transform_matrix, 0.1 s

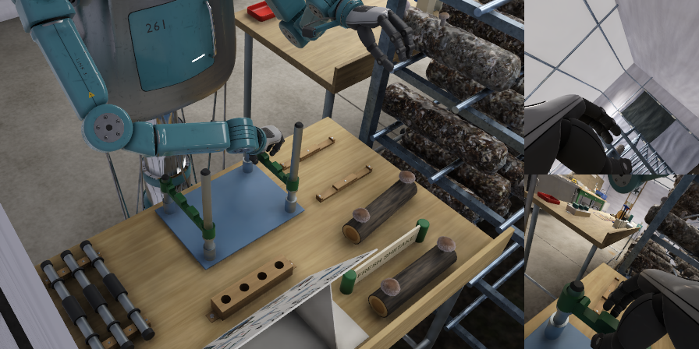R 281 135 110, -22 11 -97, -5 99 13, 34, tips 15 22 124, 23 71 125, 6 71 126. L 526 255 481, 82 0 -57, -57 0 -82, 33, tips 15 -23 124, 24 -71 126, 7 -70 125. Base. Camera 1066 -538 1066, -54 46 -70, 62 78 3
right matrix: -0.974 -0.054 -0.219 0.281 -0.081 0.990 0.114 0.135 0.210 0.129 -0.969 0.110; gripper: 0.034; thumb: 0.015 0.022 0.124; index: 0.023 0.071 0.125; middle: 0.006 0.071 0.126
left matrix: -0.003 -0.573 0.819 0.526 -1.000 0.003 -0.002 0.255 -0.002 -0.819 -0.573 0.481; gripper: 0.033; thumb: 0.015 -0.023 0.124; index: 0.024 -0.071 0.126; middle: 0.007 -0.070 0.125
base: 0.000 0.000 0.000

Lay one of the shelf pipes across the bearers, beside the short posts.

right matrix: -0.975 -0.050 -0.217 0.286 -0.077 0.990 0.116 0.132 0.210 0.129 -0.969 0.130; gripper: 0.035; middle: 0.006 0.072 0.126
left middle: 0.006 -0.070 0.125
